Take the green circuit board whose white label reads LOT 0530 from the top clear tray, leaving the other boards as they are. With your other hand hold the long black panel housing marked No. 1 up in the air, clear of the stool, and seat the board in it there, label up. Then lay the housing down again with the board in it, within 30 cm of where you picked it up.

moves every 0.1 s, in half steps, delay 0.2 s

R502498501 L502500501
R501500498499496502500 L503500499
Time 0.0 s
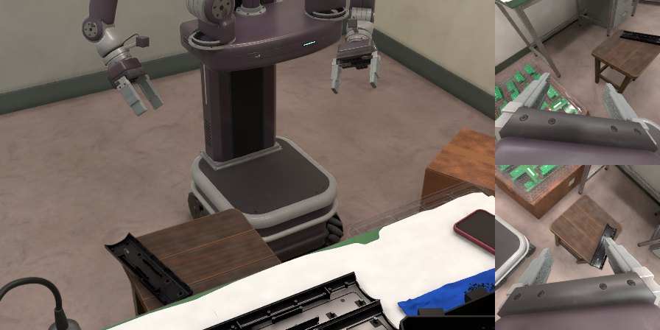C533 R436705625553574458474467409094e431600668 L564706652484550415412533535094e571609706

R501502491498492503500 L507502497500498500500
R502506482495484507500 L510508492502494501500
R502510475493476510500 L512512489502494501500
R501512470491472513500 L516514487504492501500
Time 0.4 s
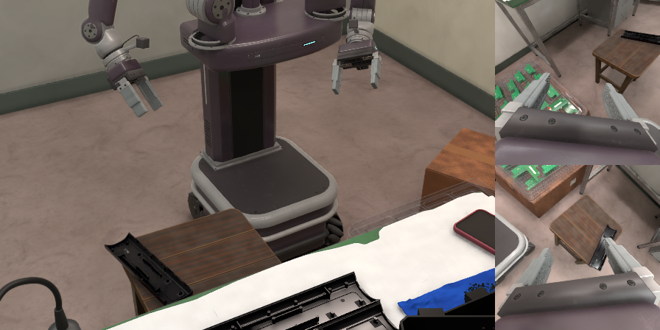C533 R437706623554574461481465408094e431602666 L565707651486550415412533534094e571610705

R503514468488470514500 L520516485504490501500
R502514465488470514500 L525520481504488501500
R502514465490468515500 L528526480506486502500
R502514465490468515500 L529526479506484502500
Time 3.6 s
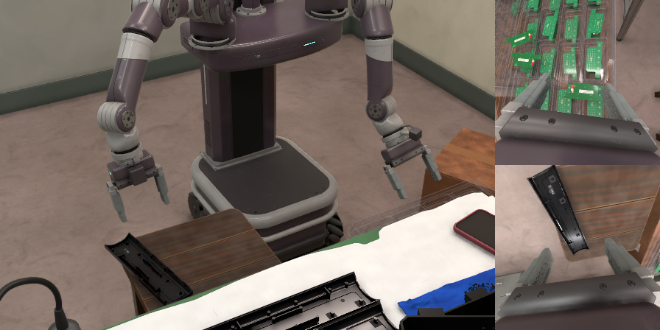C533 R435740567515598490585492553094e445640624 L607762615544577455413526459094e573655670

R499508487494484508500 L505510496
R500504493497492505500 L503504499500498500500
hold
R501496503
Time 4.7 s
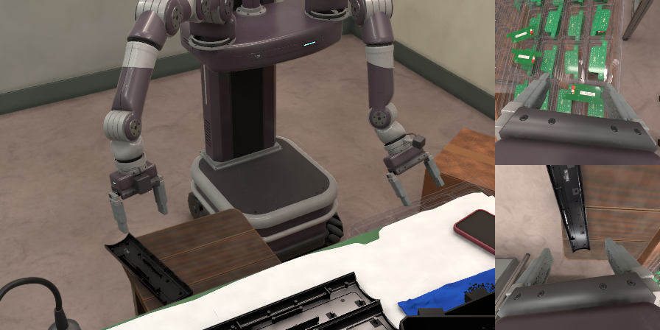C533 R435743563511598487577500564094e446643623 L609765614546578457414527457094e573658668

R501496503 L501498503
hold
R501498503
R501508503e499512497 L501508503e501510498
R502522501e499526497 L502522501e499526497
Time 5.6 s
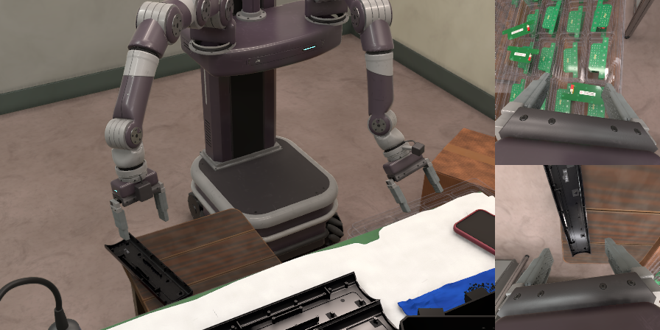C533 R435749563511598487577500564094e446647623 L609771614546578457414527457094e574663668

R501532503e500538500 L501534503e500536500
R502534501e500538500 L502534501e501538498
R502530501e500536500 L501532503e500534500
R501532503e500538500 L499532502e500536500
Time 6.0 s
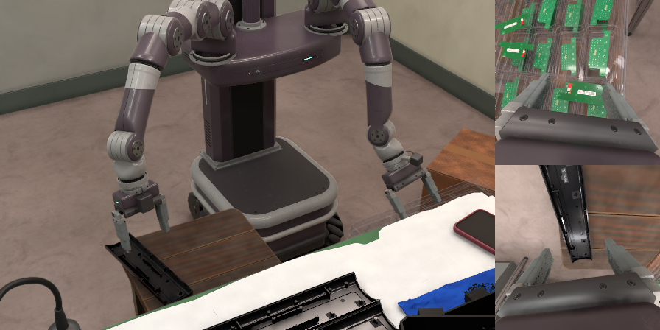C533 R435758563511598487577500564094e446657623 L609780614546578457414527457094e574673668

R499536502e498542499 L500536500e498540499
R499532502e498538499 L500532500e500536500
R502524501e500530500 L501526503e500528500
R501514503e502522501 L501516503e500518500
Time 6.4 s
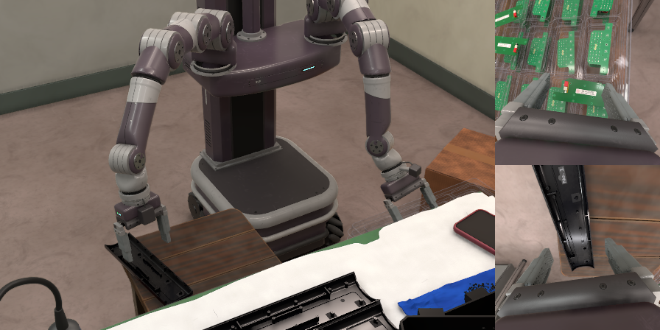C533 R435766563511598487577500564094e446665623 L609788614546578457414527457094e573681668

hold
hold
hold
hold
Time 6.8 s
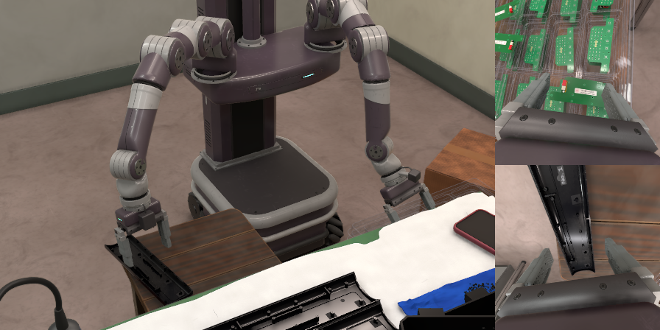C533 R435768563511598487577500564094e446667623 L609790614546578457414527457094e574683668

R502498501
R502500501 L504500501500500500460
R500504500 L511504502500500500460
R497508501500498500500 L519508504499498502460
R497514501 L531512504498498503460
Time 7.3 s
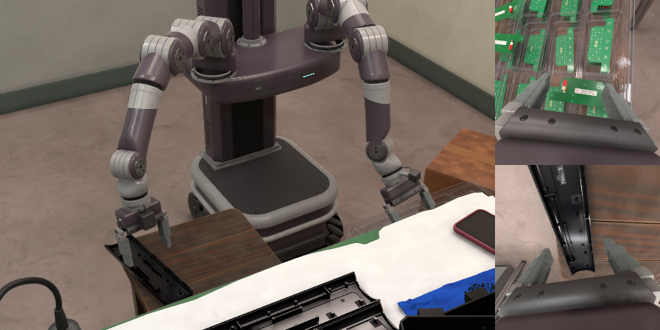C533 R435768563511598487577500564094e446668623 L610790614546578457414527457079e574684668

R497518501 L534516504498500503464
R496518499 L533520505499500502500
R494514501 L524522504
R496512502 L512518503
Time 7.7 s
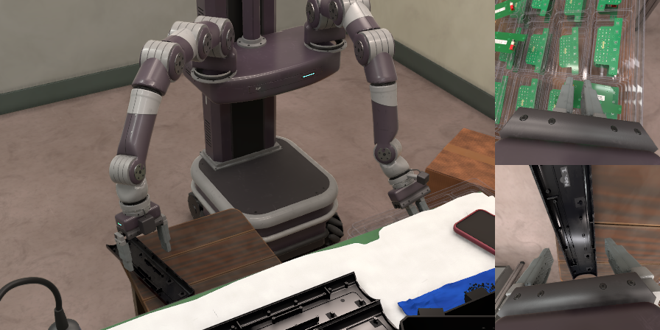C533 R435772563511599487576500564094e445672622 L616793615545578457414525456018e579688670

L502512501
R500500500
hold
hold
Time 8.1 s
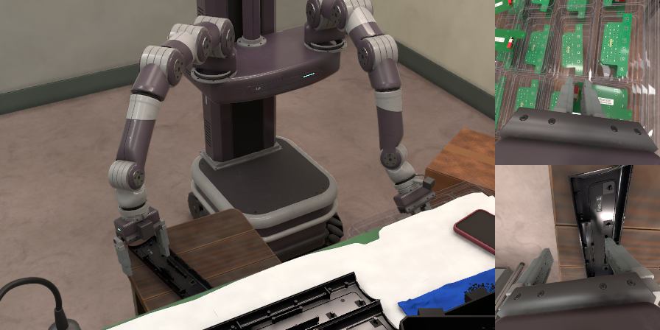C533 R434775563511598487577500564094e445674622 L618797615545578457414525456018e580691670

R501498503
R501492503
R503480502
R519476501
R541482497
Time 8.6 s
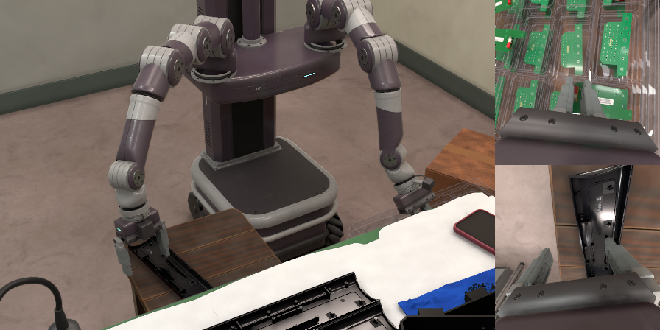C533 R434774563511598487577500564094e445673622 L618797615545578457414525456018e580691670

R558494496
R563498497500502500500
R550506498
R527516499
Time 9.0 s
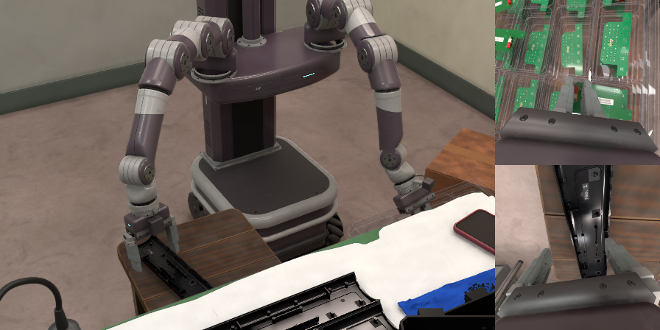C533 R442771562511599487577500564094e450669621 L618797615545578457414525456018e580691670

R511518502
hold
hold
hold
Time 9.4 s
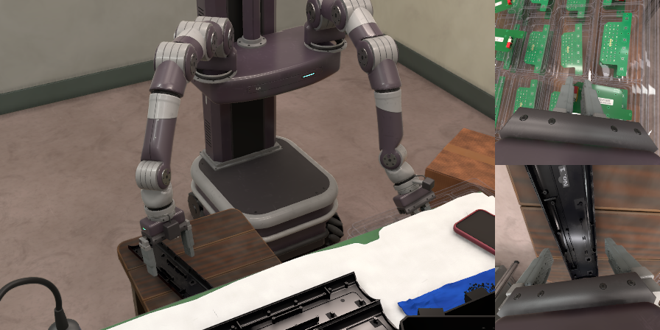C533 R449775562511599487577500564094e454671620 L618797615545578457414525456018e580691670

R500508500 L502504501
R498518499 L502508501503500499500
R500522500 L503510502
R499520502 L503508502
R501514503 L503506502
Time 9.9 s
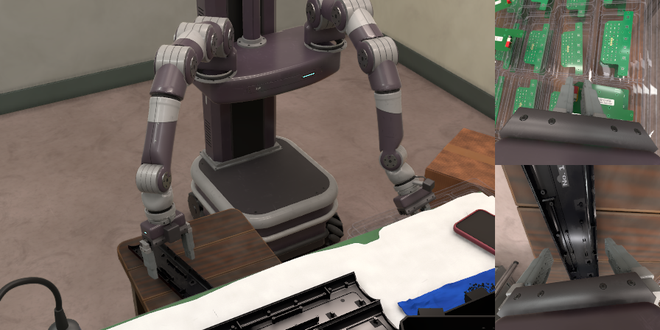C533 R449777562511599487577500564094e453674619 L619799615545579458414526456018e580693670

R500508500 L502502501
hold
hold
hold
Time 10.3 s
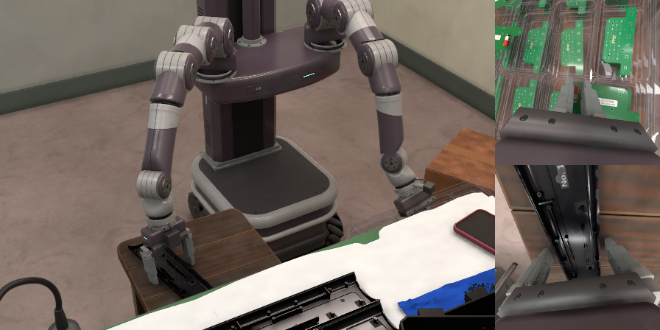C533 R449781562511599487577500564094e453676619 L619800615545579458414526456018e580694670

R501496503500500500460 L500498500500500500482
R501498503500500500460
R502498501500500500460
R502498501498500499490 L501500503
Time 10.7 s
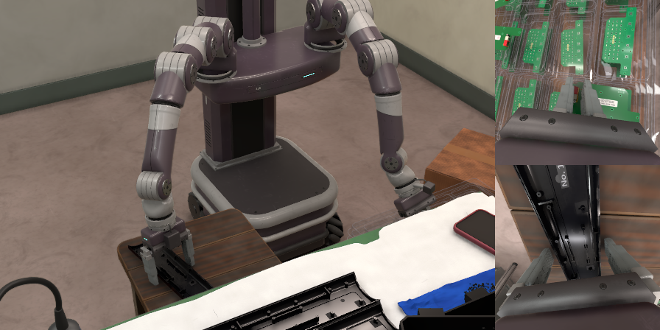C533 R449781562511599487577500564071e453676619 L619800615545579458414526456007e580694670

R500498500498500499490
R499498502500500500490
hold
hold
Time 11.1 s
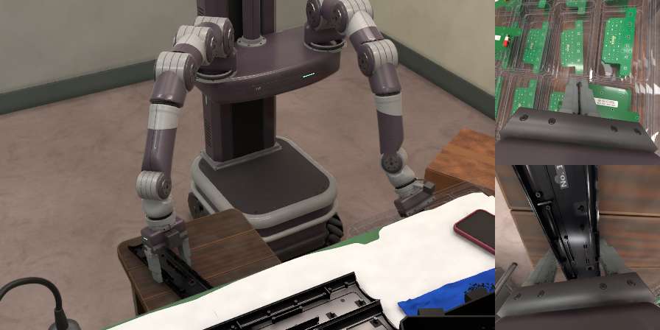C533 R448781562511599487577500564071e453676619 L619800615545579458414526456007e580694670

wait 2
R502482501
R502466501500502500500
R507466505500510500500
R510472507500520500500
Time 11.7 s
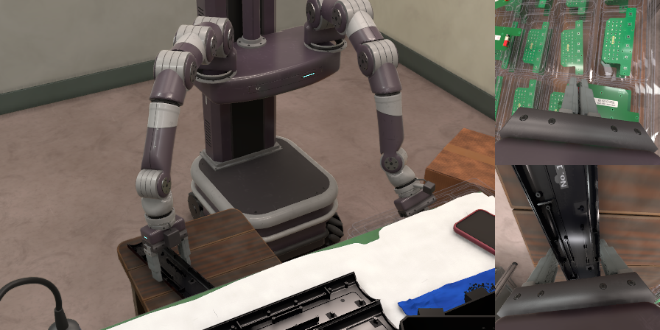C533 R449778562511598487578500563071e453673620 L619800615545579458414526456007e580694670

R512482511500528500500
R515490513500532500500
R515492513500534500500
R517492511500534500500
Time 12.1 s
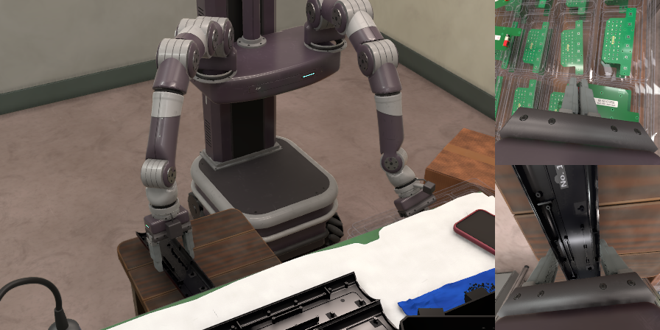C533 R451774564508598485588500547071e456667621 L619800615545579458414526456007e580694670

R517494511500534500500
R517494514500536500500
R517494514500534500500
R515494513501534498500
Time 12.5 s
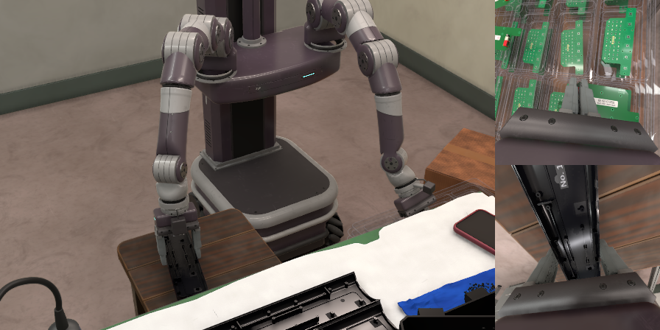C533 R455773566503598483598500521071e460663621 L619800615545579458414526456007e580694670

R515494513501536498500
R517496514500536500500
R517496514500536500500
R517494511500536500500
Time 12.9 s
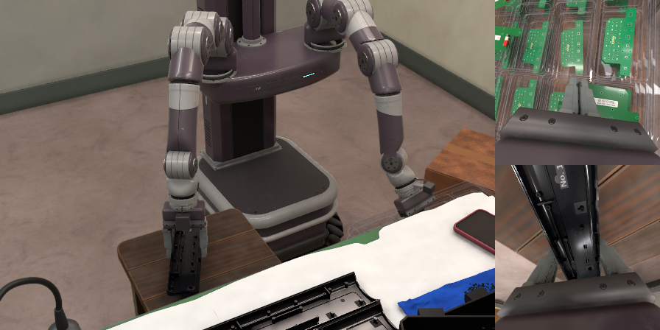C533 R458773568500599483600500498071e462661622 L619800615545579458414526456007e580694670

R515496513500536500500
R515496513500536500500
R517496514500536500500
R517496514500534500500
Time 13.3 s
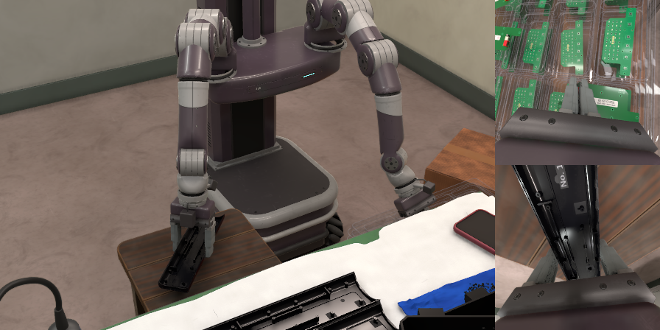C533 R462772571494598484594500467071e467659622 L619800615545579458414526456007e580694670

R517496514498534499500
R517498514500536500500
R517498514500536500500
R517498514500536500500
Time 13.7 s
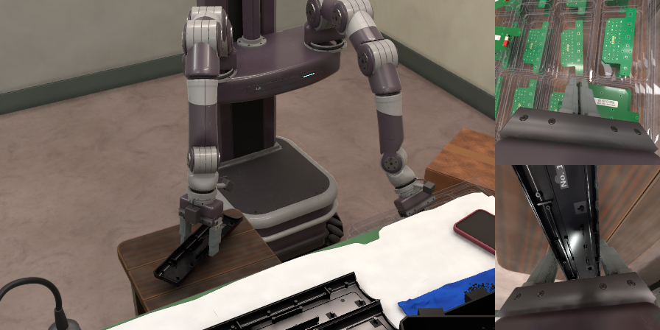C533 R465772574490598486582500443071e471658623 L619800615545579458414526456007e580694670

R516498516500536500500
R517498514500536500500
R517498514501536498500
R517498514499534497500
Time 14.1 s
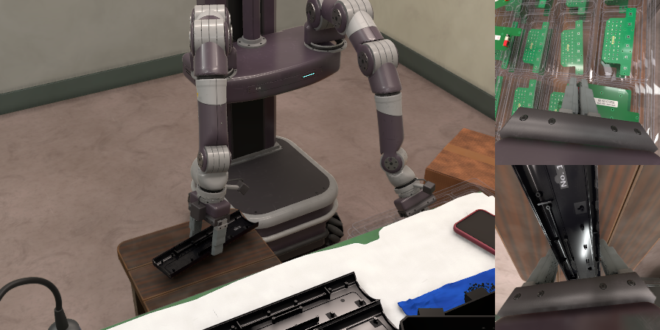C533 R469772577486598489563500422071e475658623 L619800615545579458414526456007e580694670

R517500514498534499500
R516500516500536500500
R516500516500536500500
R519500515500534500500
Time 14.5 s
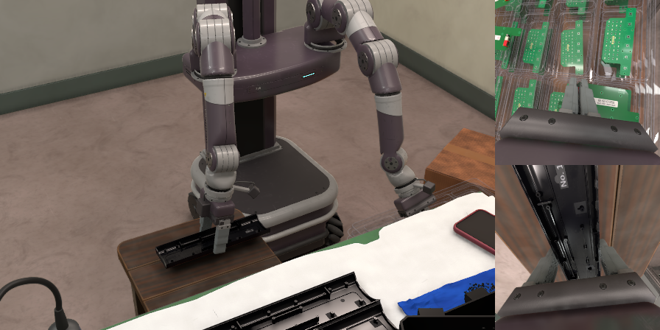C533 R472773580484599493540500408071e478658624 L619800615545579458414526456007e580694670

R519500515500536500500
R517500514500536500500
R517502514500534500500
R517502514500534500500
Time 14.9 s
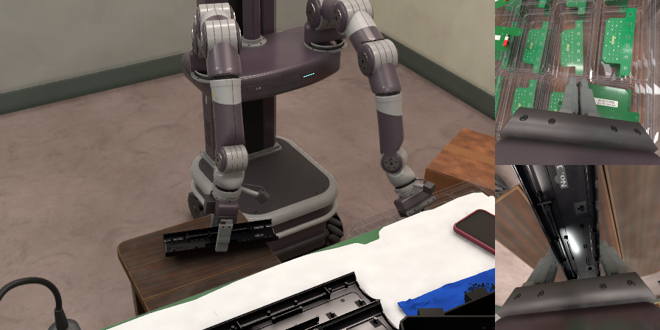C533 R476773583483598498513500401071e481659624 L619800615545579458414526456007e580694670

R519502515501534498500
R517502514501534498500
R514504512500528500500
R512506508498520499500
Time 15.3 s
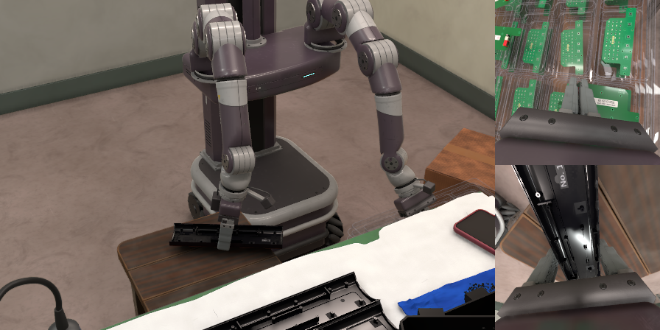C533 R480774586483598502490500401071e483660624 L619800615545579458414526456007e580694670

R508512506498514499500
R504518505500508500500
R502522504500504500500
R502522501500502500513
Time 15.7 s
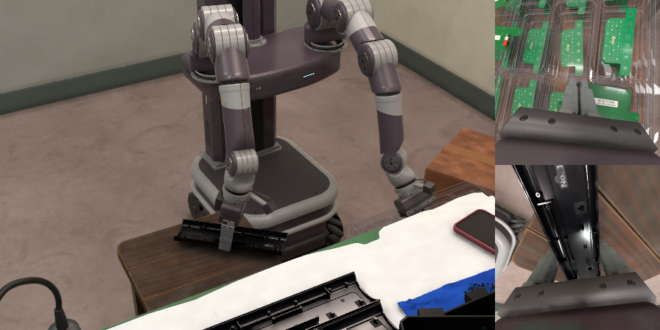C533 R482777587483599504475500403071e484662624 L619800615545579458414526456007e580694670

R500512500
hold
hold
hold
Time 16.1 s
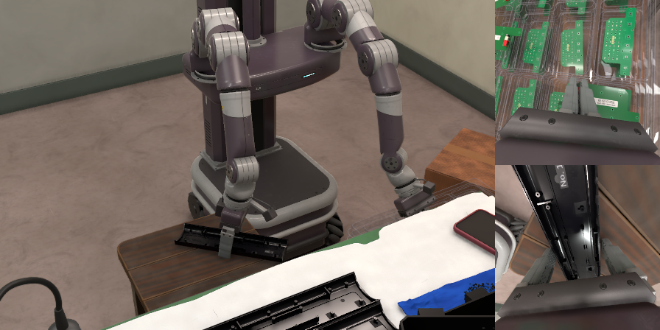C533 R482781587483598505474500404084e484666623 L619800615545579458414526456007e580694670

R502498501498500496500
R502498501495500489500
R499498502495500482500
R499498502494500474500
R502498501491500470500
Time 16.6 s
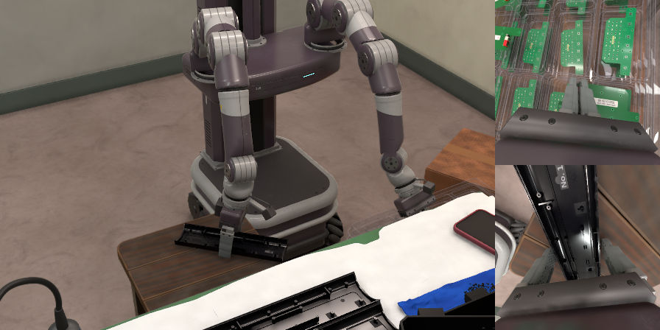C533 R482781587487599503474500404084e483665623 L619800615545579458414526456007e580694670

R500496500490500469500
R499494502491500467500
R497492501491498467500
R497494501491498467500
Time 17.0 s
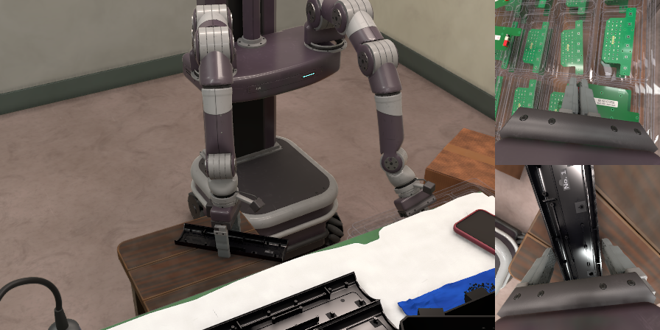C533 R482781587508600498474500404084e475662623 L619800615545579458414526456007e580694670

R499494502491500467500
R500494500489500466500
R500494500489500466500
R499494502491500467500
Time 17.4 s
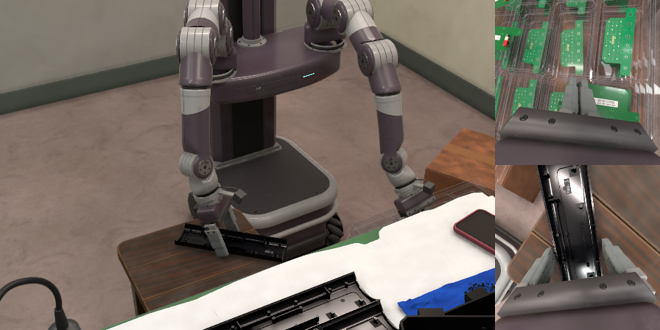C533 R481780587532594491474500404084e465664625 L619800615545579458414526456007e580694670

R499496502491498467500
R497496501490500469500
R497496501492500473500
R499496502495500479500
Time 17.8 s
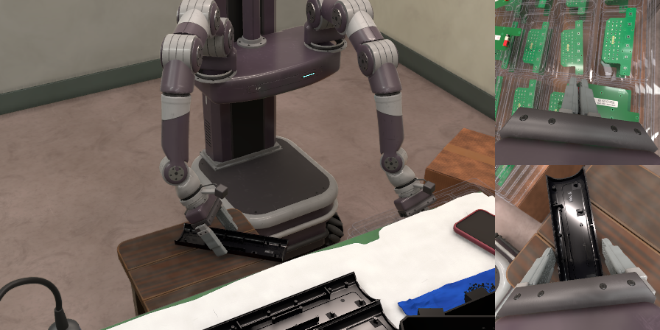C533 R481779587555582485474500403084e456670627 L619800615545579458414526456007e580694670

R501498503496500485500
R501498503
hold
hold
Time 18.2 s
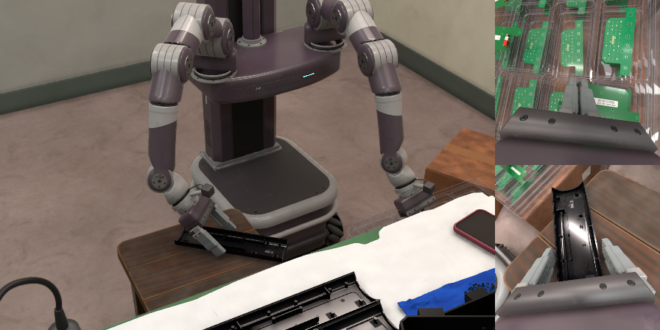C533 R481779587568571481474500404084e450675628 L619800615545579458414526456007e580694670

R499498502500500500460
R500498500500500500460
R500498500500500500460
R502498501500500500490
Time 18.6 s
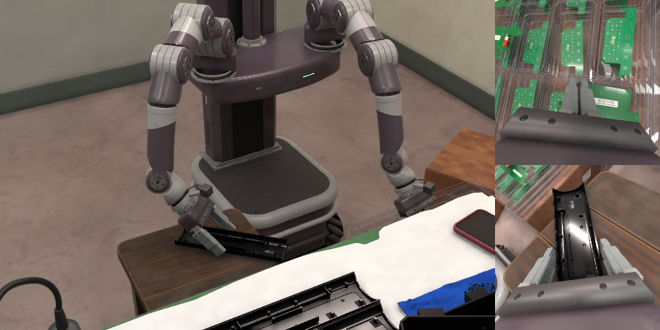C533 R481779587568570481474500404071e450676628 L619800615545579458414526456007e580694670

R501498503499500502490
R501498503499500502490
R500498500500500500500
hold
